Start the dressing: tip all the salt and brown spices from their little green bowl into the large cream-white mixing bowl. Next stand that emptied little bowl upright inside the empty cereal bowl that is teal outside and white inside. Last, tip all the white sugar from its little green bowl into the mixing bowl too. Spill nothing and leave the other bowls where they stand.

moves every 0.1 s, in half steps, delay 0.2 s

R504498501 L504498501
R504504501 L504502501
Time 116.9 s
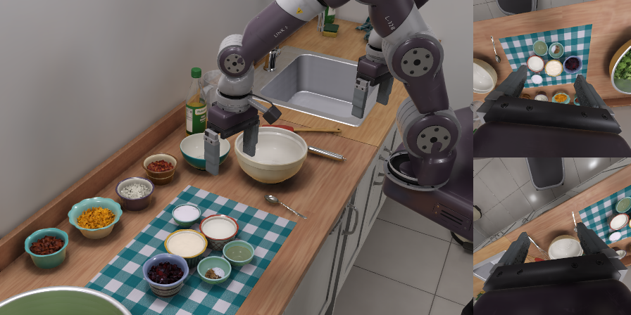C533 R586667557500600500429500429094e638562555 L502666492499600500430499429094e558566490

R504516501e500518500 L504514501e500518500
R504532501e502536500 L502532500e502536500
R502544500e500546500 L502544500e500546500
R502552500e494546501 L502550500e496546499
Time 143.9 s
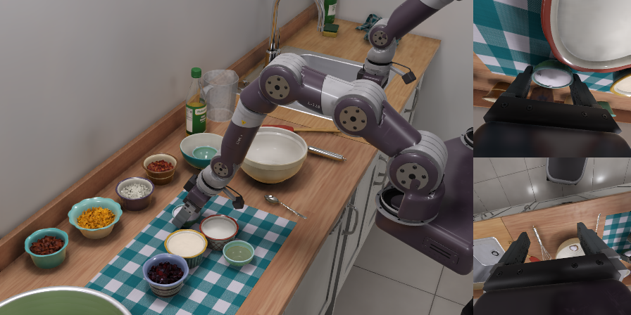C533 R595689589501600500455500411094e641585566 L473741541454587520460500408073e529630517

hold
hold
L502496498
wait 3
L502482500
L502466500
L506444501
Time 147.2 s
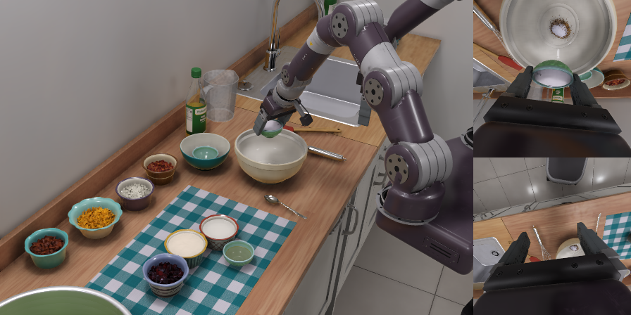C533 R595689589501600500455500411094e641585566 L528708603477589538417503444073e566606540

hold
L500498498
hold
L500498498
L500498498
hold
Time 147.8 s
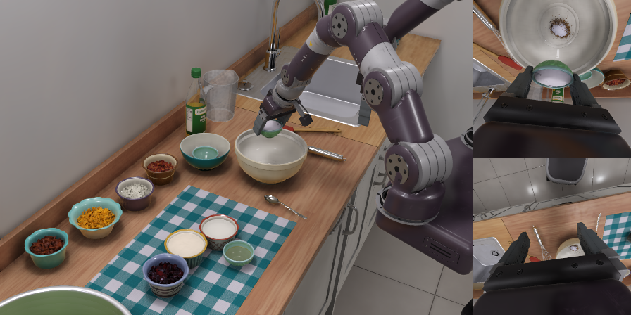C533 R595689589501600500455500411094e641585566 L528708604477589538417503444073e566606540

hold
L503498496497492493500
L503498496494482487500
L501498496493474483500
L500498498495470483500
L502498498497468483500
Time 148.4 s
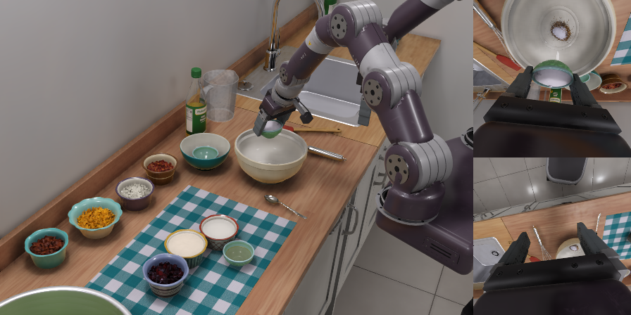C533 R595689589501600500455500411094e641585566 L528708603479591535421506438073e566607540

L502496498497466483500
L503496496496464485500
L502498498498464488500
L502498498500464488500
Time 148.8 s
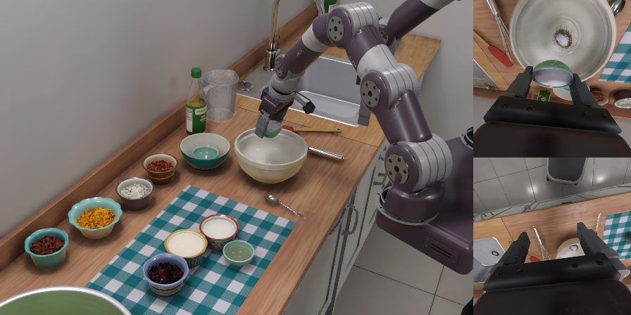C533 R595689589501600500455500411094e641585566 L528708603484595528437512423073e565609542

L500498498502464488500
L500498498502464490500
L502498498502462490500
L502498498503462492500
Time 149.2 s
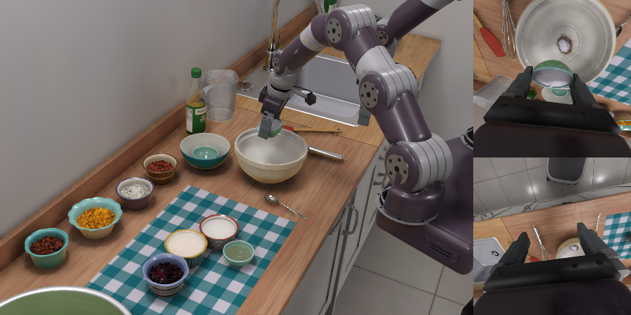C533 R595689589501600500455500411094e641585566 L528708603487597522465517408073e564610543

L502496498503462492500
L502496498503464492500
L500498498505464493500
L500498498505462493500
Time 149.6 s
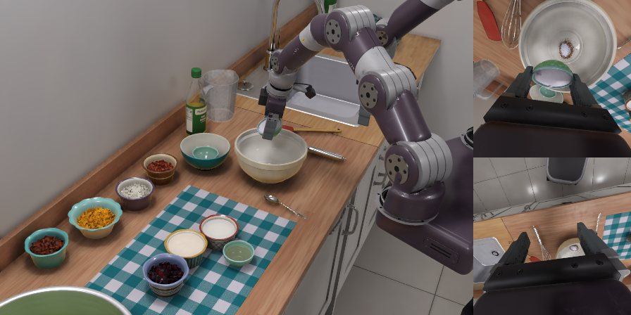C533 R595689589501600500455500411094e641585566 L528708603488597520495520402073e564611543

L501496496505462493500
L502496498507464493500
L502498498507464493500
L502498498507462493500
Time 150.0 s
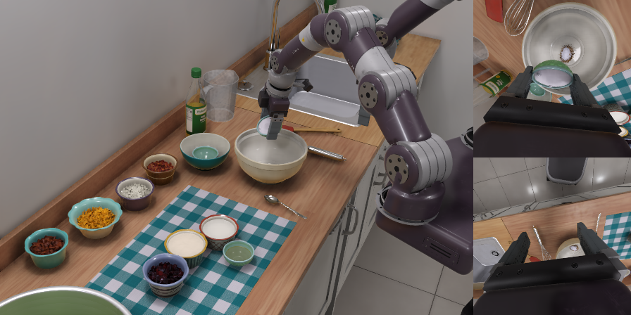C533 R595689589501600500455500411094e641585566 L528708603488597520520522405073e564611543

L500498498507462493500
L500498498509464495500
L502496498511464496500
L502496498513464496500
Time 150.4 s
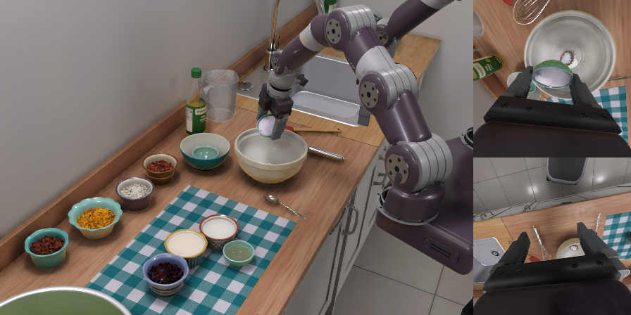C533 R595689589501600500455500411094e641585566 L528708603487597522551525418073e564611543

L502496498513464494500
L500498498515466494500
L500498498517466497500
L500496498519466497500
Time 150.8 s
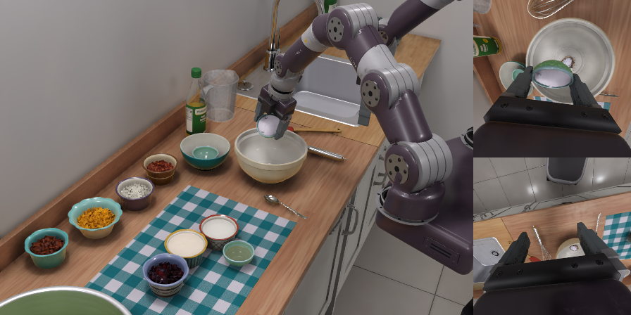C533 R595689589501600500455500411094e641585566 L528708603484595527572529437073e565609542

L502496500523468497500
L502496500524472500500
L502496498526474500500
L500496498530476501500
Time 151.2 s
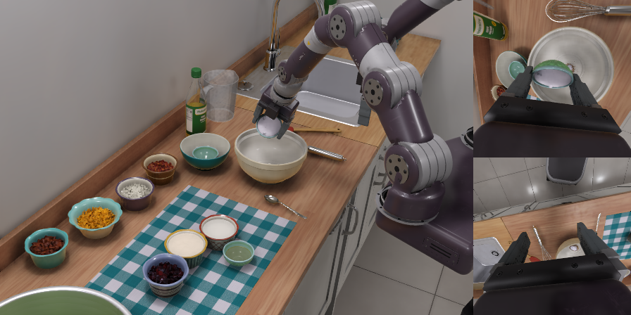C533 R595689589501600500455500411094e641585566 L528708603479591536586535462073e566607540

L500496500532478503500
L502496500534482505500
L502496500536484506500
L500496500535488508500
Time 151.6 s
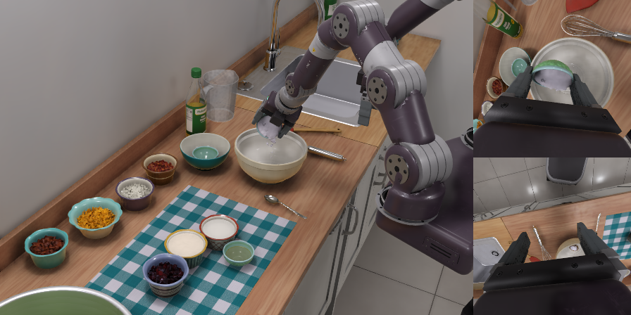C533 R595689589501600500455500411094e641585566 L528708604470581550590541488073e567606538

L500494500535490508500
L500494500537490508500
L500496500537492510500
L500496500537494512500
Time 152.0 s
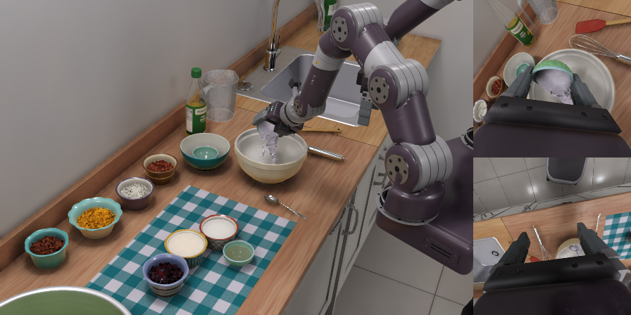C533 R595689589501600500455500411094e641585566 L528708604461564566589545508073e566609539

L500494500539494512500
L500494502539496512500
L500496500537498512500
L500496498533498509500
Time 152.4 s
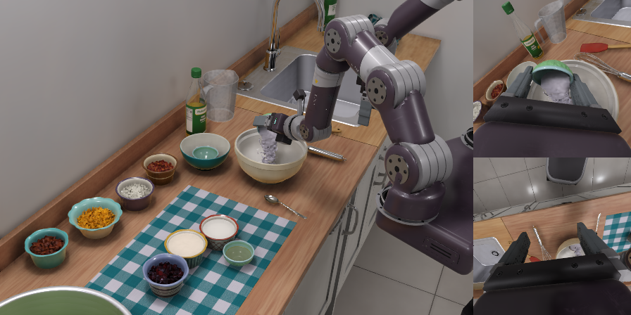C533 R595689589501600500455500411094e641585566 L527707604453540579584547526073e564617543

L500496498525498508500
L502496498514500504500
hold
hold
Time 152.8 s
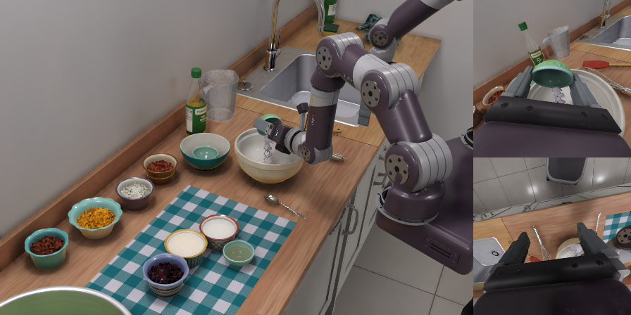C533 R595689589501600500455500411094e641585566 L527707604450519585581545537073e562629547

hold
hold
hold
hold
